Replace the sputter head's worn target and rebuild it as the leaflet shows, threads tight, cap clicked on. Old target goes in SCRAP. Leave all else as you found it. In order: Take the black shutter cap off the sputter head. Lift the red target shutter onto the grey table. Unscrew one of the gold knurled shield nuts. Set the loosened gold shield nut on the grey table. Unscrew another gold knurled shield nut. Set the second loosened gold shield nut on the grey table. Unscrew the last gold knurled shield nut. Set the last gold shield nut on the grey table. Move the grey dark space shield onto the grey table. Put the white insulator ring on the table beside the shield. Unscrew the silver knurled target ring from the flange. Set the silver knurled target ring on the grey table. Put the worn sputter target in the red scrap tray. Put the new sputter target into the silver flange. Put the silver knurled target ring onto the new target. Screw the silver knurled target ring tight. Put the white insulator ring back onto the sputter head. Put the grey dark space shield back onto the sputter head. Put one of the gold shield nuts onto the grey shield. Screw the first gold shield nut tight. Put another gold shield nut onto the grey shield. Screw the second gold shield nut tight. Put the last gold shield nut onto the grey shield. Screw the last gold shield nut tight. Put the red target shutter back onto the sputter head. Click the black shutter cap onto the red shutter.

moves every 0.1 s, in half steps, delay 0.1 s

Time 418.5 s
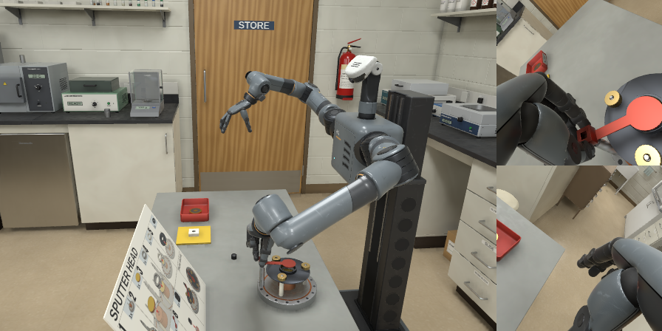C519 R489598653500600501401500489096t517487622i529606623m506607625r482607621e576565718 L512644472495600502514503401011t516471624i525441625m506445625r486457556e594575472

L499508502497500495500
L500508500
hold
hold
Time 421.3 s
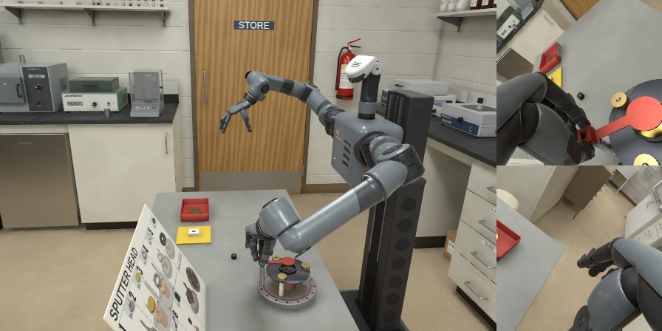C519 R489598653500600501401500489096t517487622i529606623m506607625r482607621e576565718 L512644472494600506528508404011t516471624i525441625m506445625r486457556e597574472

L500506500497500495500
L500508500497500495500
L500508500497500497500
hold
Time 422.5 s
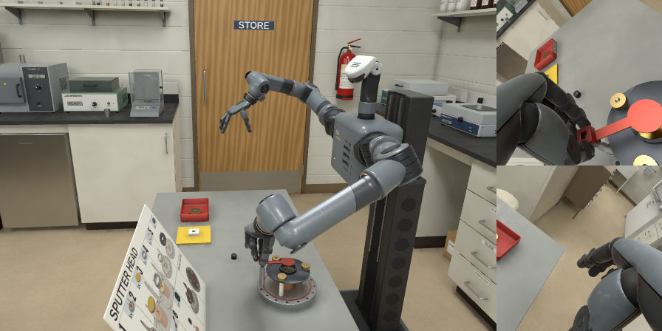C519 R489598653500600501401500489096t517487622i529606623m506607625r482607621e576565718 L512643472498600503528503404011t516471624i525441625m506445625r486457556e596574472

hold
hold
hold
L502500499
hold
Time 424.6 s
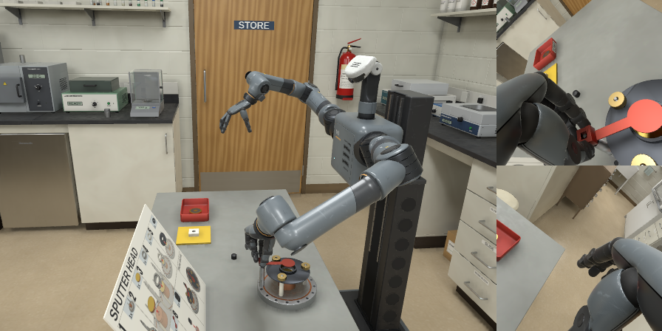C519 R489598653500600501401500489096t517487622i529606623m506607625r482607621e576565718 L512644472498600503528503404011t516471624i525441625m506445625r486457556e596574472

L500508500
L500510500
L500510500
L500506500
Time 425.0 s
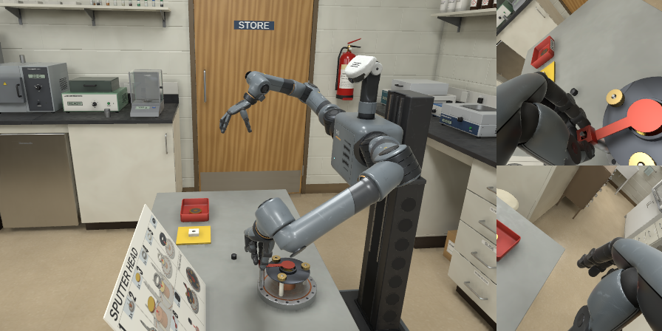C519 R489598653500600501401500489096t517487622i529606623m506607625r482607621e576565718 L512646472499600502528502404011t516471624i525441625m506445625r486457556e596575472

L500504500
L500504500
hold
hold
Lt502492498i499507497m500500499
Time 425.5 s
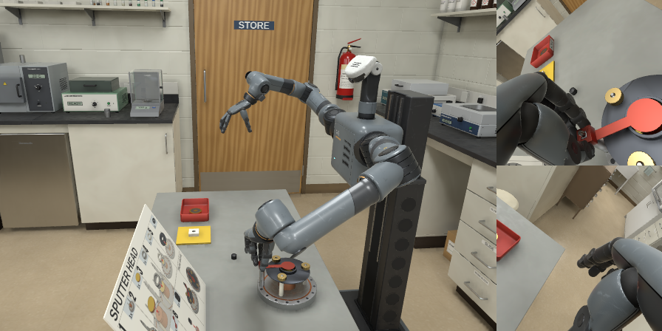C519 R489598653500600501401500489096t517487622i529606623m506607625r482607621e576565718 L512647472499600502528502404012t516471624i525441625m506445624r486457556e595575472

Lt500501500i500501500m500501500
Li500499500m500499500
Lt500502500i500499500m500498500
Lt500502500i500498500m500497500
Lt500502500i500497500m500496500
Lt501506499i501490499m500488500r500502504
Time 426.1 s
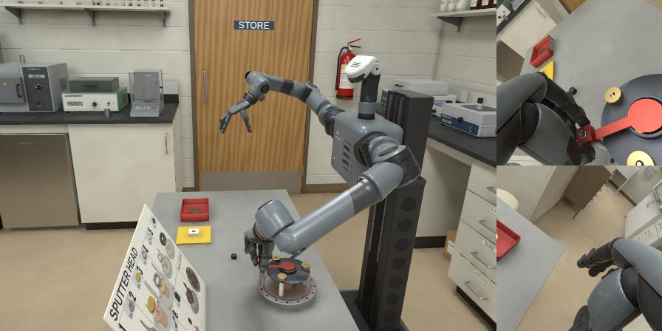C519 R489598653500600501401500489096t517487622i529606623m506607625r482607621e576565718 L512647472499600502528502404017t516474624i525438626m506443624r486457556e595575472

Lt501509499i501488499m500484500r500503506
Lt501506499r500502507
Lt500502500i500496500r500501506
Lr500500504
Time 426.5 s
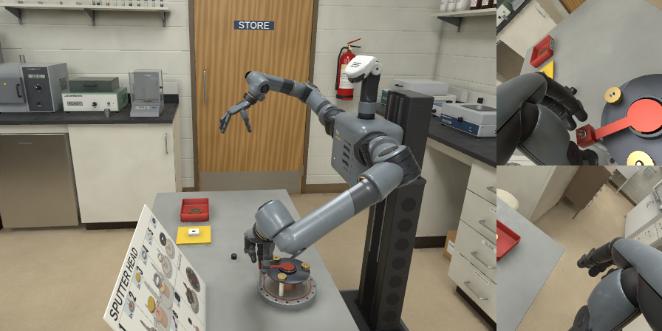C519 R489598653500600501401500489096t517487622i529606623m506607625r482607621e576565718 L512647472499600502528502404038t517481623i526427625m506428624r487460563e595575472

hold
Lr500500501
L500498500t500499500r500500501
L500496500
L500492500
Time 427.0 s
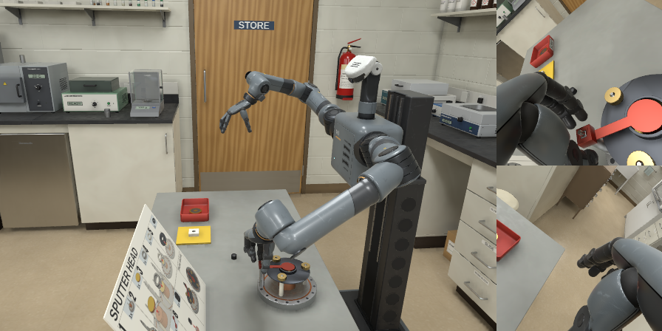C519 R489598653500600501401500489096t517487622i529606623m506607625r482607621e576565718 L512647472499600502528502404037t517480623i526427625m506426624r487460567e595575472

L500484500
L499470502
L491462518
L478462542501504498500
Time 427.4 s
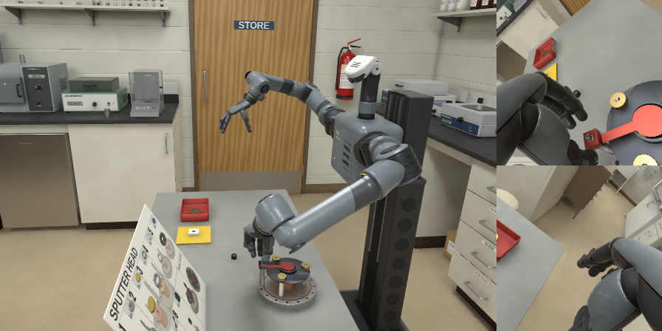C519 R489598653500600501401500489096t517487622i529606623m506607625r482607621e576565718 L511642472498600502528502404037t517480623i526427625m506426624r487460567e596574472

L462476566499510498500e469492508
L447500589498514499500e454500510
L440524600498514499500e443512514
L443544598500514500500e435520518
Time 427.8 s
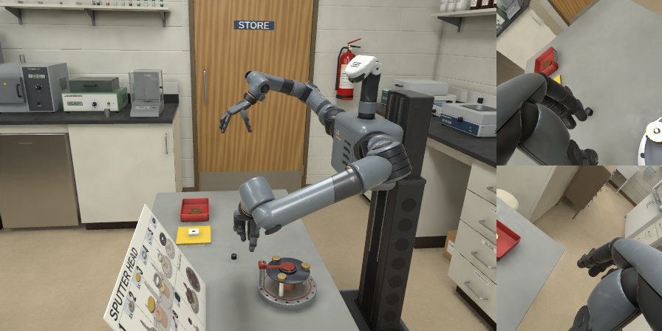C519 R489598653500600501401500489096t517487622i529606623m506607625r482607621e576565718 L501641491500600501520501402037t517480623i526427625m506426624r487460567e587574474

L447548589500514500500
L455546577500512500500
L463538562499508502500
L473528547499506502500
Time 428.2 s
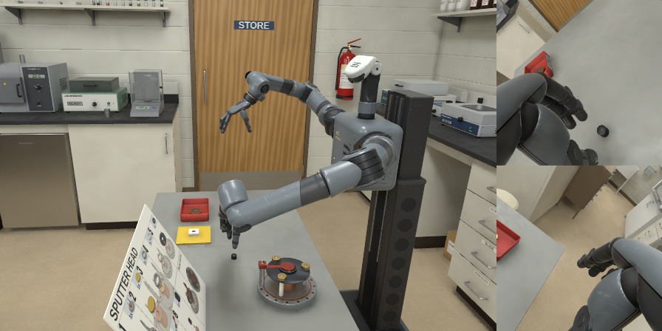C519 R489598653500600501401500489096t517487622i529606623m506607625r482607621e576565718 L492650507500600500511500401037t517480623i526427625m506426624r487460567e576578478

L484518529
L494508513500502500500
hold
hold
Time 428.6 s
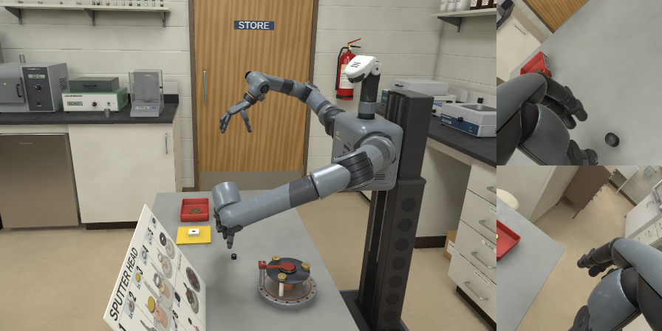C519 R489598653500600501401500489096t517487622i529606623m506607625r482607621e576565718 L489653512500600500509500400037t517480623i526427625m506426624r487460567e571581481

hold
L506512502t500498500i500502500m500501500
L512528503t501493499i500504499m500503499r500500499
L516538502t500498500i500502500m500501500r500501500
L516540502500498500500t500501500i500499500r500500501
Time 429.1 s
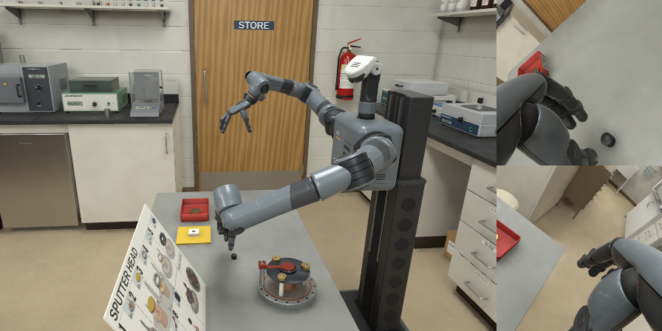C519 R489598653500600501401500489096t517487622i529606623m506607625r482607621e576565718 L490656513500600500509500400033t517478623i526429625m506427624r487460567e571582480

L514540502r500500501
L510538503
L504532501
L500522500
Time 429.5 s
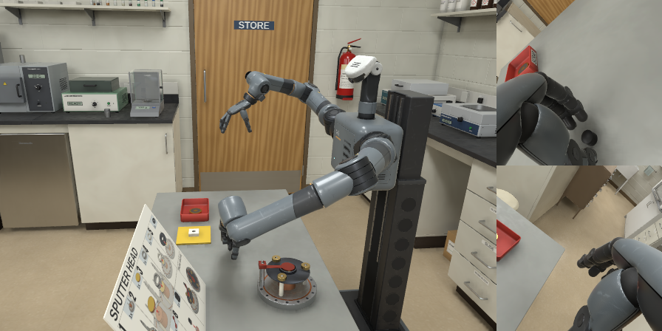C519 R489598653500600501401500489096t517487622i529606623m506607625r482607621e576565718 L493665513500600500509500400034t517478623i526428625m506428624r487460567e572585480

L500512500
hold
hold
Lt500496500i500505500m500505500
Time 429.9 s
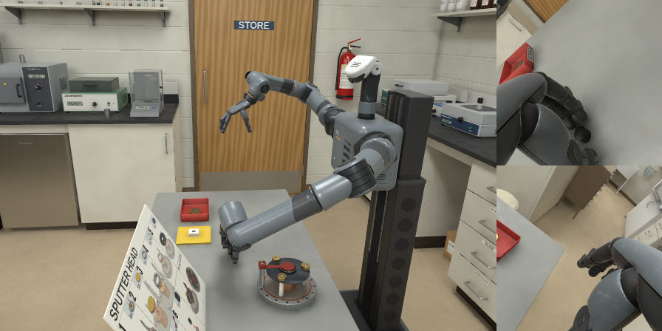C519 R489598653500600501401500489096t517487622i529606623m506607625r482607621e576565718 L493667513500600500509500400034t517478623i526428625m506428624r487460567e572586480

hold
Li500505500
Lt500496500i500505500m500505500
Lt500496500i500505500
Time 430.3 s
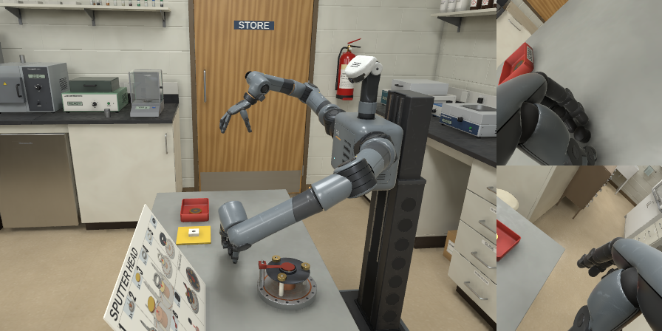C519 R489598653500600501401500489096t517487622i529606623m506607625r482607621e576565718 L493667513500600500509500400026t517475623i525434625m506433624r487460567e572586480

Li500505500m500505500
Lt500496500i499505500m500505500
Lt500496500i499505500m500505500
Lt500495500i499506500m500505500
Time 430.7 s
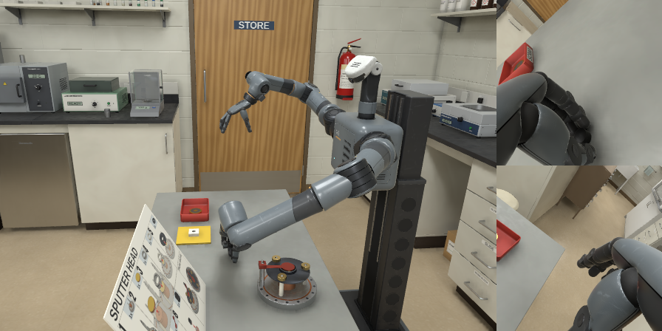C519 R489598653500600501401500489096t517487622i529606623m506607625r482607621e576565718 L493667513500600500509500400018t517473624i525439625m506439624r487460567e572586480

Lt500495500i499506500m500505500
Lt500497500i499506500m500505500
Lt501496499i500503499m500501499
Lt501490497i500504498m500503498r500500498
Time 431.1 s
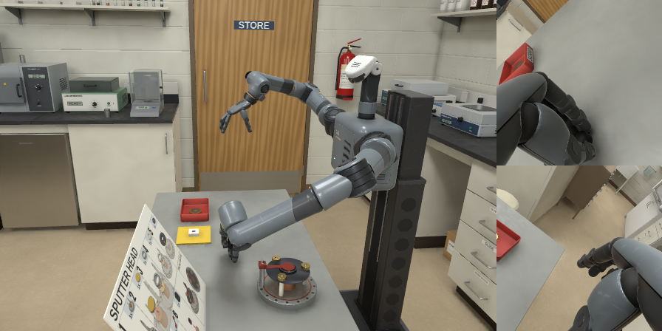C519 R489598653500600501401500489096t517487622i529606623m506607625r482607621e576565718 L493667513500600500509500400012t516471624i524444626m506443625r487460567e572586480

Lt502483495i500506497m500505497r500500497
L500500500t502482495i499508497m500506497
L500496500i499509497m500507497r500500497
L500488500r500500497
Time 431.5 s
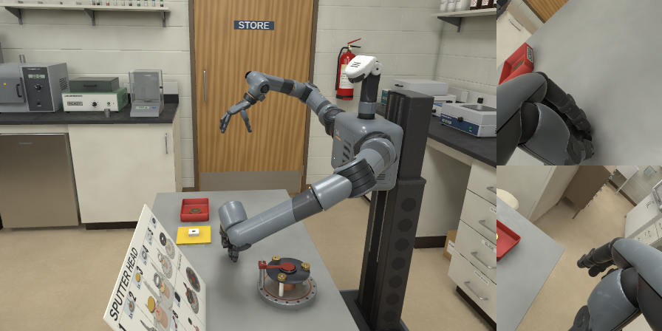C519 R489598653500600501401500489096t517487622i529606623m506607625r482607621e576565718 L493667513500600500509500400009t517469623i524443625m506443624r487460564e572586480

L500478500i499510496r500500497
L500472500r500500497
L502468501
L502474501r500500497
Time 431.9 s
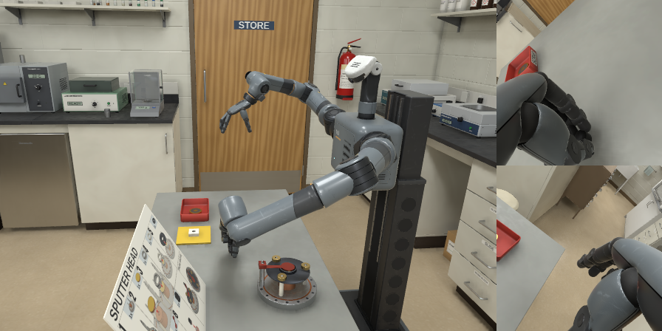C519 R489598653500600501401500489096t517487622i529606623m506607625r482607621e576565718 L493662513500600500509500400009t517469623i524444625m506443624r487460561e573584479

L500486500
hold
Lr500499499
hold
L505492491
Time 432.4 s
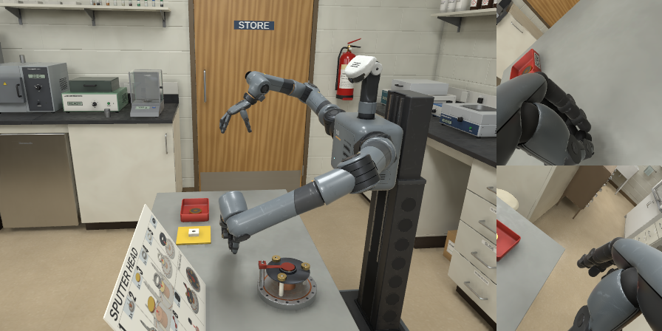C519 R489598653500600501401500489096t517487622i529606623m506607625r482607621e576565718 L493660513500600500510500400009t517469623i524444625m506443624r487460558e574583479

L513476476r500499499
L522458458
L530444444
L537434431498502499500
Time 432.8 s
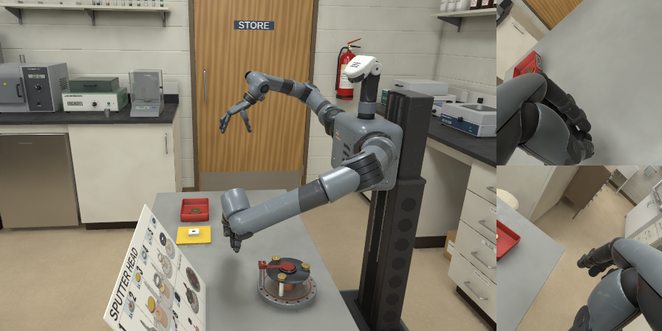C519 R489598653500600501401500489096t517487622i529606623m506607625r482607621e576565718 L495655508500600500510500400009t517469623i524444625m506443624r487458557e577580477

L542426420
L545432411
L548450405
L547472409e531486494
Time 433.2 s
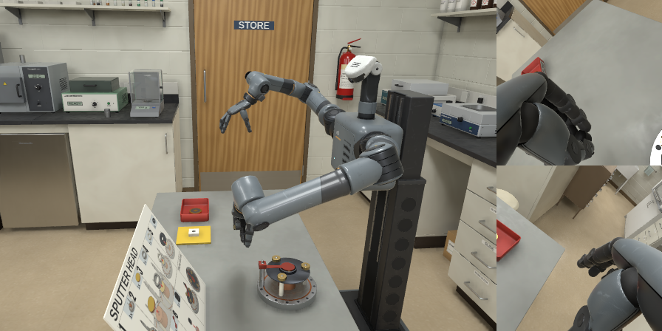C519 R489598653500600501401500489096t517487622i529606623m506607625r482607621e576565718 L504640491500600499509499400009t517469623i524444625m506443624r487458557e587574474

L540490420e519490497
L528506441
L515522467
L506524487
